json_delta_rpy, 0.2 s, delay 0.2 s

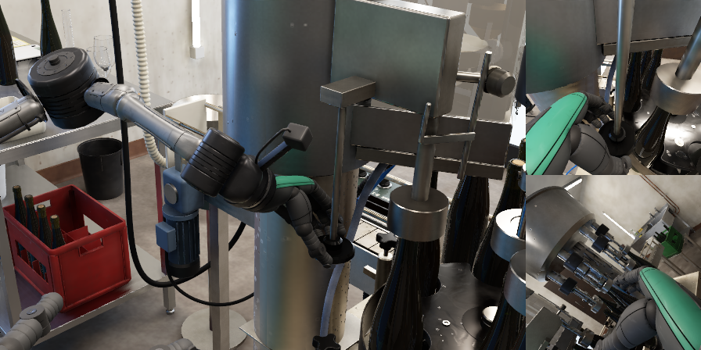R 455 -207 1392, 49 87 6, 87 -49 5, 96, tips 15 -12 123, 21 106 124, 4 106 125, -13 107 122, -28 104 102. L 638 207 1205, 57 -16 -81, -26 -97 0, 59, tips 15 -10 124, 21 -84 125, 4 -84 125, -13 -84 122, -27 -81 109. Camera 563 -542 1680, -2 89 -45, 100 3 1

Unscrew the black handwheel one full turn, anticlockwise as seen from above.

{"left": {"position": {"x": 0.2, "y": 0.2, "z": 0.0}, "grip": 0.43, "thumb": {"thumb_x": 1.5, "thumb_y": -17.6, "thumb_z": -3.8}, "index": {"index_x": 0.2, "index_y": 6.3, "index_z": -1.3}, "middle": {"middle_x": 0.5, "middle_y": 0.3, "middle_z": -0.8}, "ring": {"ring_x": 0.0, "ring_y": -2.0, "ring_z": 0.0}}}
